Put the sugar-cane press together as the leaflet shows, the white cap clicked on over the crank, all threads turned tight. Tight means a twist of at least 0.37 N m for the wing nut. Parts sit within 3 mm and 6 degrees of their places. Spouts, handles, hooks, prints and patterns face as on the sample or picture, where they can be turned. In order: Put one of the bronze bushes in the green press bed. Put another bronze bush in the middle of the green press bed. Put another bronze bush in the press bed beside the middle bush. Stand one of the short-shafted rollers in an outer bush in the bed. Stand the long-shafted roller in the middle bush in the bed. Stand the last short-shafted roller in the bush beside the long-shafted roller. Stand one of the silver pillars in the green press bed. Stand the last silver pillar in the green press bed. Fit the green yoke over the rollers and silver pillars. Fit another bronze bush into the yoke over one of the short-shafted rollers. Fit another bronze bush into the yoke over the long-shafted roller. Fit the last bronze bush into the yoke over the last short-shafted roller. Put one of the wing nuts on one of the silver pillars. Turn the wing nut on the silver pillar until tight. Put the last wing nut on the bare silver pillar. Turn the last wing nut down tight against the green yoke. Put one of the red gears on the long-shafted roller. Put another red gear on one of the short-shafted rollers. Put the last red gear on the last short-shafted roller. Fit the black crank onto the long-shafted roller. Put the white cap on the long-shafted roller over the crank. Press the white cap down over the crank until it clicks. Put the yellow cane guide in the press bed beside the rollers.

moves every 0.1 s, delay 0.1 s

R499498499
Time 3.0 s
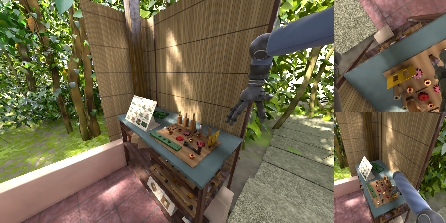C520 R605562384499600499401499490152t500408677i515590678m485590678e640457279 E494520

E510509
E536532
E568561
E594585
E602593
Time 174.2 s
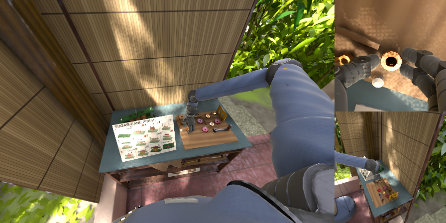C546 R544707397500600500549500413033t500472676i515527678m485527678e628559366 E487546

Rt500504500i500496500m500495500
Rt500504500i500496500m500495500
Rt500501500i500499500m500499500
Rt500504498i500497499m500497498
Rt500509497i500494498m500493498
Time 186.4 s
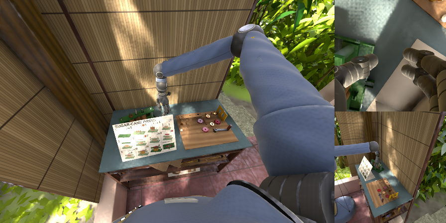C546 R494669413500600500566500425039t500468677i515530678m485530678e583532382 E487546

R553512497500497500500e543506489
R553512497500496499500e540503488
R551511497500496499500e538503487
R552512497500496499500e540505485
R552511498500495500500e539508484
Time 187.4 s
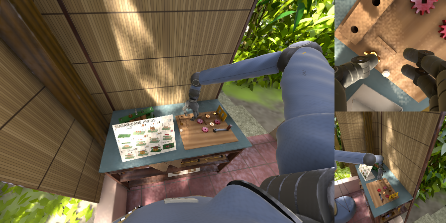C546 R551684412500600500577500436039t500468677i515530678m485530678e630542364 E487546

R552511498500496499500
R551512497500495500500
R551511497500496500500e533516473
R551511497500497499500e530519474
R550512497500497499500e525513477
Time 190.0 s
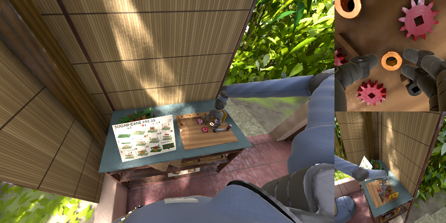C546 R603708410501600499586499448040t500468677i515530678m485530678e658558341 E487546

Rt500504500i500496500m500495500
Rt500505500i500495500m500494500
Rt500505500i500495500
Rt500505500i500495500m500494500
Rt500505500i500495500m500494500
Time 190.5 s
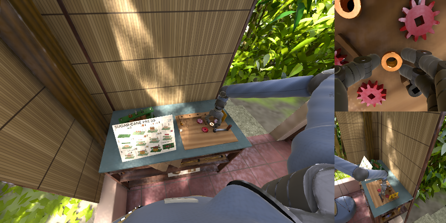C546 R603708411501600499586499448030t500473677i515526678m485525678e658558341 E487546

Rt500501500i500495500m500494500
Rt500504499i500497499m500497499
Rt500509497i500495498m500494498
Rt500514495i500493497m500492496
hold
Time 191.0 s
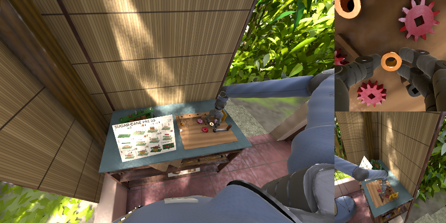C546 R603708411501600499586499448025t500475677i515523678m485522679e658558341 E487546

Ri500491497m500490496
Rt500512496m500490497
hold
R499497499
R499494499
R498489499
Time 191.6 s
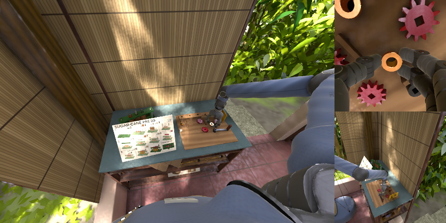C546 R603708411501600499586499448024t500476676i515523678m485522678e658558341 E487546

R491485499
R482483499e494495507
R470482499e488493513
R459481500e484494516
R452481500e479497522
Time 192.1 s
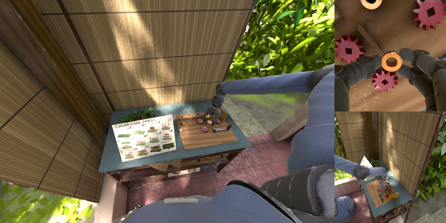C546 R593700411501600500586499448024t500476676i515523678m485522678e656555343 E487546

R448483499e476498523
R445482500e473496525
R445481500e472495525
R445482500500500500500e470495525
R445483499
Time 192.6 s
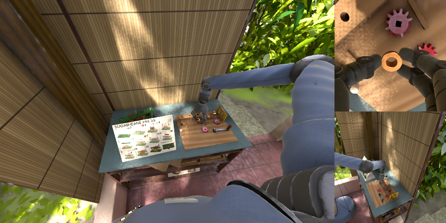C546 R565691411501600500586499448024t500476676i515523678m485522678e643552355 E487546

R445483499
R446483499
R446482500e463496522
R446483500e460493522
R445483500
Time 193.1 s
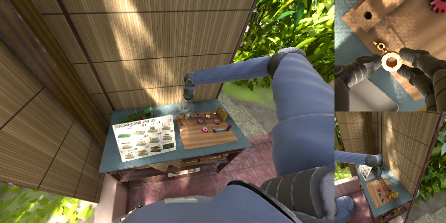C546 R536682411501600499586499448024t500476676i515523678m485522678e625549368 E487546

R445481500501500500500
R446482499
R446482499
R446483500e457495515
R445483500e453494514
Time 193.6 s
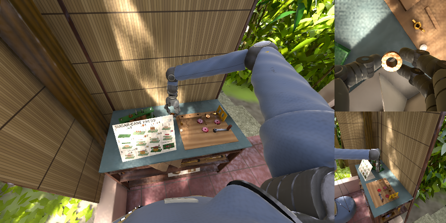C546 R507674412501600500585499448024t500476676i515523678m485522678e602546378 E487546

R445482500e453491512
R445483499e448482510
R446482499e447481508
R445481499e449489506
R446483499e452495504
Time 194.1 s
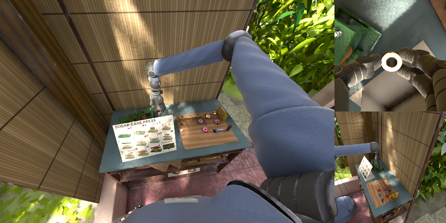C546 R478666412502600500586498448024t500476676i515523678m485522678e575538384 E487546

R447483499
R447483499e449487499
R448484499e445480496
R453486499
R460489499
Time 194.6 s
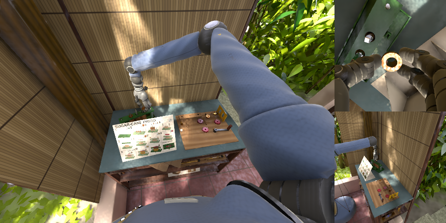C546 R450657412502600500586498448024t500476676i515523678m485522678e548530384 E487546

R471496499501501500500
R480499499
R487500499
R490499499
R493499498
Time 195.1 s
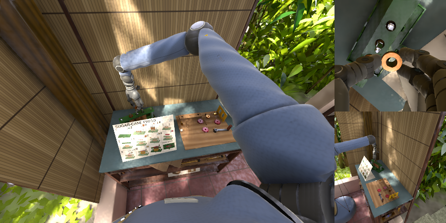C546 R438656413502600501585499447024t500476676i515523678m485522678e534530382 E487546

R495499498
R497499499
R498499499
hold
R499498499
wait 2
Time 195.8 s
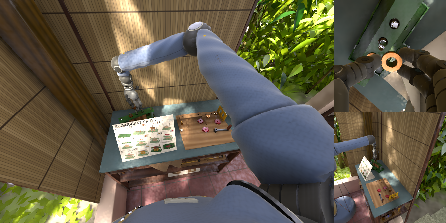C546 R436656413502600501585499448024t500476676i515523678m485522678e532531382 E487546

hold
R497500502
R495502505
R493503507
R492503508
R494503506
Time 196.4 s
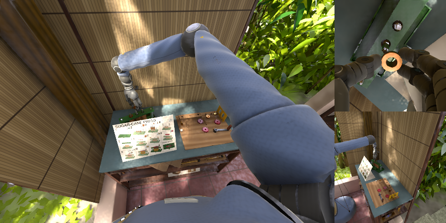C546 R434657415502600501585499447024t500476676i515523678m485522678e530532382 E487546

R497504503
R499504500
R500504498
R500504498
R499505499
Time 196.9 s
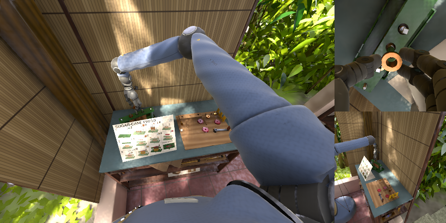C546 R433660417502600501585499448024t500476676i515523678m485522678e527534382 E487546

R499509499
R499515499
R499519499
R499520498
R499516498
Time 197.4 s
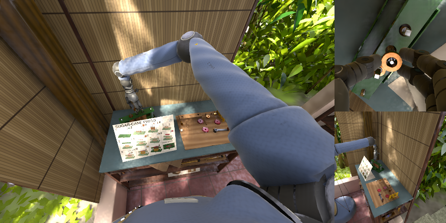C546 R433668418502600501585499447024t500476676i515523678m485522678e526541382 E487546

R499511498
R500508498
R500507499
R500506499
R499505499
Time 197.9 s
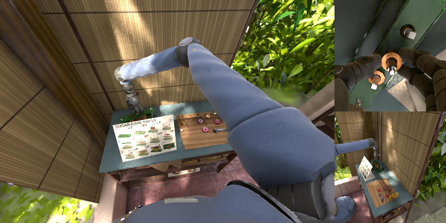C546 R433675417502600501585499448024t500476676i515523678m485522678e525544382 E487546

R499505499
R499504499
R499504499
R499504499
R500504498
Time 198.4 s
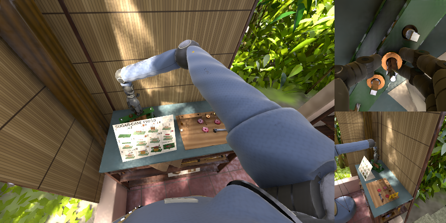C546 R432677418502600501585499448024t500476676i515523678m485522678e525546383 E487546

hold
hold
Rt500506499i500495499m500495499
R500503498t500499500i500499500m500499500
R500503498500500500500t500498500i500501500m500501500
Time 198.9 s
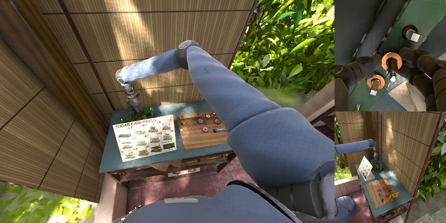C546 R432677418501600501585499448024t500476676i515523678m485523678e525546383 E487546

R500502498499500501500t500497500i500503500m500503500e500502500
R500498498t500496500i500504500m500504500
R499494499t500496500i500504500m500504500
R498486499i500503500m500503500
R497481499m500503500
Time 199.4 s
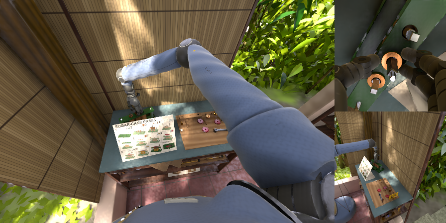C546 R432676418500600500585500448033t500471676i515527678m485527678e526545382 E487546

R493485502
R488494504
R490502504
R495508501
R498510499
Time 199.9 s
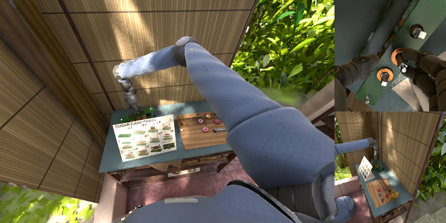C546 R429672420501600500585499448036t500470676i515528678m485529678e522542382 E487546

R499509498
R500510499
R499511499t500499501
R499512499i500501501
R499514499i500502502m500501502
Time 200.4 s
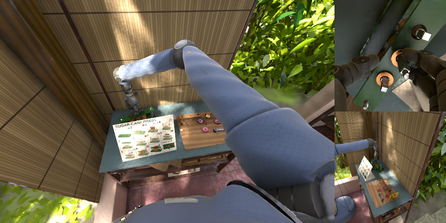C546 R428676420501600499585499447036t500470677i515528677m485528677e520545382 E487546

R499514499
hold
R499514499i500503503m500502503
hold
Rm500502504
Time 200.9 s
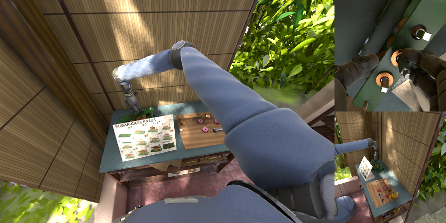C545 R428676421503600498585497447036t500469677i515528677m485528677e517546382 E487546

Ri500504504
hold
R500510498m500502504
R500505498
R500494498
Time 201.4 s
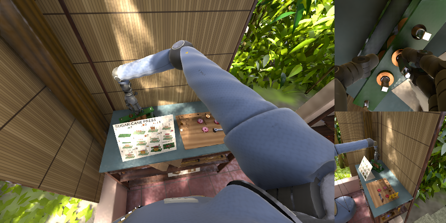C545 R428675421502600498585497448037t500469677i515528679m485529679e518545382 E487546

R500482498i500504502
R501470498i500501500m500501500
R502463497t500499500i500500498m500500498
R508467497501499501500i500499498m500500497
R518475500m500500498
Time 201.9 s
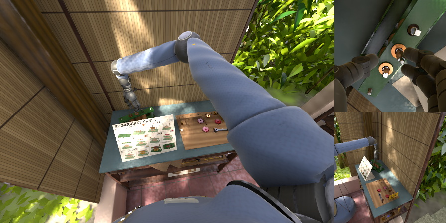C546 R429663419500600500585500448039t500469677i515531679m485530680e524538381 E487546

R533489503500498500500i500500499e527488504
R545501504499498500500e537495506
R552508504499498500500
R554510504500498500500
R554511503500498499500
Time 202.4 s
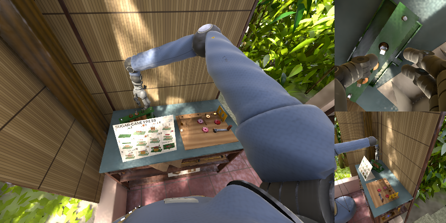C546 R451662422500600500587500451039t500468677i515530678m485530678e543533384 E487546

R553511503500497499500
R553511504
R554512503499498500500e543503498
R554512504499497500500
R554512504
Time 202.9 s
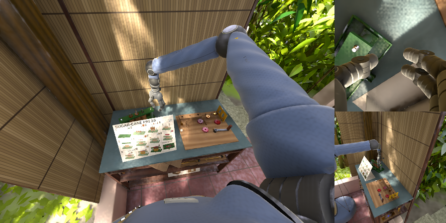C546 R481668424500600500589500455039t500468677i515531678m485530678e568533384 E487546

R553511504500498499500
R553511503500497499500
R553511503
R554512504500498500500e537505491
R554512504500498500500e535503490
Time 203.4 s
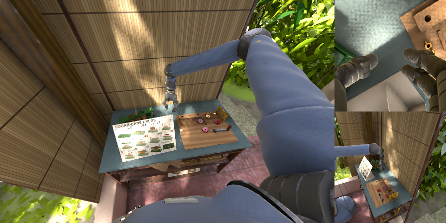C546 R510675427500600500591500459039t500468677i515531678m485530678e591535380 E487546

R553511504500498500500
R554511503500497500500
R554511503e542520485
R554511503501498499500e539523485
R555512504500498499500e534514485
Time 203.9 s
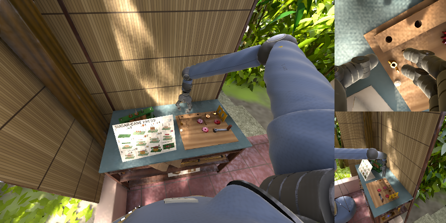C546 R540682430500600500593500463039t500468677i515531678m485530678e612539373 E487546

R553511504500497500500e528510486
R553511503e532517483
R553511503501498499500e532520482
R554511503500497499500e527513484
R553512503e520509487
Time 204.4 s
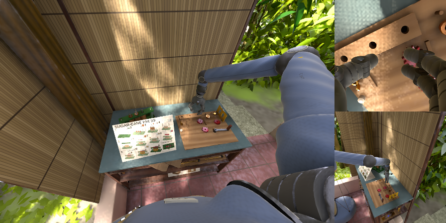C546 R569689432500600500595500467039t500468677i515531678m485530678e631546364 E487546

R551511504501499500500
R544511503501499500500e520516486
R538509502500498500500e516519489
R528508501500498499500
R519507501
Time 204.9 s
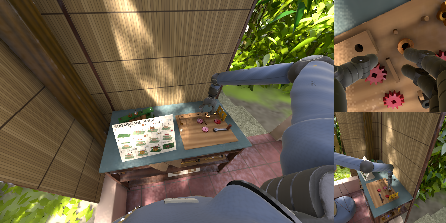C546 R593696435500600500596500471039t500468677i515531678m485530678e642552355 E487546

R512505500
R508503499501499500500
R504501499
R503500499
hold
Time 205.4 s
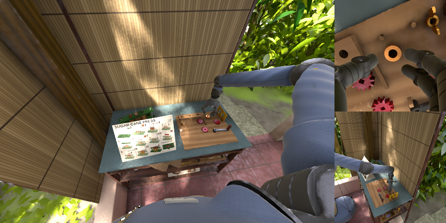C546 R599699435500600500596500472039t500468677i515531678m485530678e645554353 E487546

hold
hold
R499501499
R500505499
R500510498499500499500
R500513498
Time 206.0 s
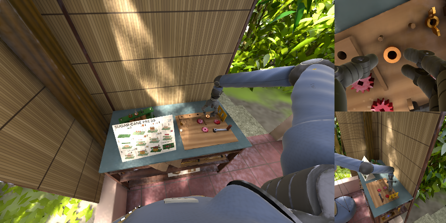C546 R600701435500600500596500472039t500468677i515531678m485530678e644555354 E487546

R499512499
R500510499
R500507498
R499504498
R499500499
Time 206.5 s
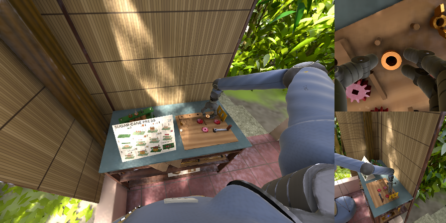C546 R600708435501600499596499472039t500468677i515531678m485530678e642558355 E487546

hold
Rt500505500i500496500m500495500
Rt500506500i500495500
Rt500506500m500495500
Rt500506500i500495500m500495500
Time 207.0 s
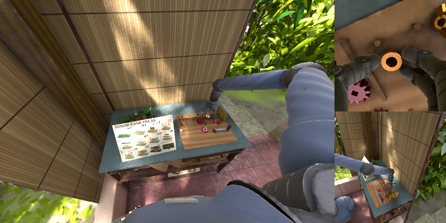C546 R600708435501600499596499472031t500473677i515527678m485526678e642559356 E487546

Rt500506500i500495500m500495500
Rt500501500i500501500m500498500
Rt500505498i500497499m500497499
Rt500510496i500493498m500493498
Rt500513495i500490497m500491497
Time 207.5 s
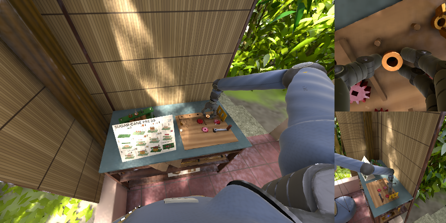C546 R600708435501600499596499472027t500476677i515526678m485524679e642559356 E487546

hold
Rt500512496i500490497m500490497
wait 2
R499494499
R498489499
R492483498
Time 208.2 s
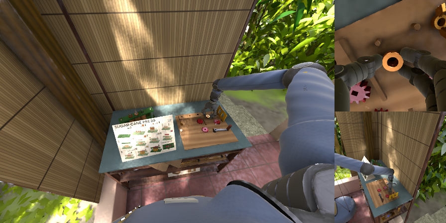C546 R600708435501600499596499472025t500477676i515525678m485524678e642559355 E487546

R485480497
R474477496
R464476495e488491510
R455477495e483491513
R449479494
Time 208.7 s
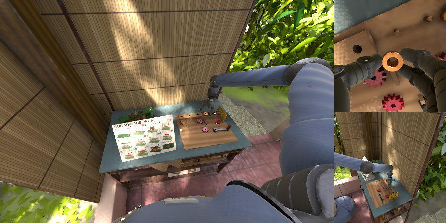C546 R589698434501600500596499472025t500477676i515525678m485524678e641554356 E487546

R447482494
R446483494
R446485493e472496518
R445485493
R446485493
